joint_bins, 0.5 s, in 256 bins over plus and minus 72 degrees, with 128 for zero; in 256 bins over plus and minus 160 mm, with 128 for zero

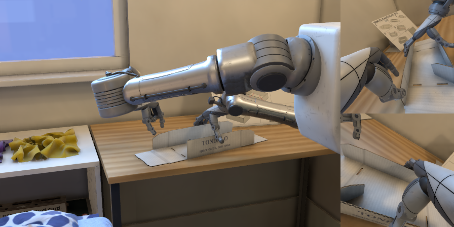R joints 48 3 -56 86 13 -81 70, 635 160 801, -5 19 -98, 99 10 -3, 104, tips 6 -40 114, 25 143 112, 7 143 112, -11 143 109. L joints 43 67 -43 85 121 -51 -43, 668 344 852, -1 -36 -93, -61 74 -28, 20, tips 14 -25 134, 16 -77 136, 7 -47 80, -11 -43 71. Torso joints 675. Base. Camera -709 713 1305, 92 -28 -27, -29 -96 -1

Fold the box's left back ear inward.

128 128 128 128 128 128 128 255 128 128 128 128 128 128 128 128 128 127 128 128 121 128 126 128 127 136 125 49 128 128 128 128 128 128 128 128 128 128 128 128 128 128 128 128
